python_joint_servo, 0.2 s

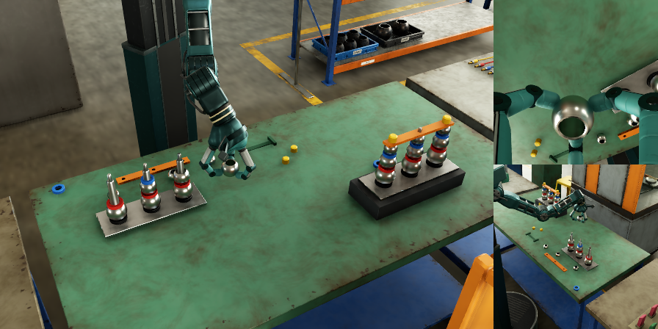R joints 47 51 69 29 -91 139, 510 -391 993, 0 0 -100, -100 -3 0, 38, tips 0 -30 138, 22 13 135, -22 13 135. Torso joints 677. Base. Camera 1148 -1167 1806, -47 63 -62, 80 60 0
arm.servo_j([0.827, 0.889, 1.208, 0.501, -1.589, 2.429])
arm.gripper.move(0.038)
arm.move_thumb(0.000, -0.030, 0.138)
arm.move_index(0.022, 0.013, 0.135)
arm.move_middle(-0.022, 0.013, 0.135)
torso.move(0.677)
base.move(0.000, 0.000, 0.000)

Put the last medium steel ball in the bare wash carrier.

arm.servo_j([0.923, 0.906, 1.198, 0.509, -1.604, 2.421])
arm.gripper.move(0.023)
arm.move_thumb(0.000, -0.024, 0.135)
arm.move_index(0.014, 0.008, 0.131)
arm.move_middle(-0.015, 0.009, 0.131)
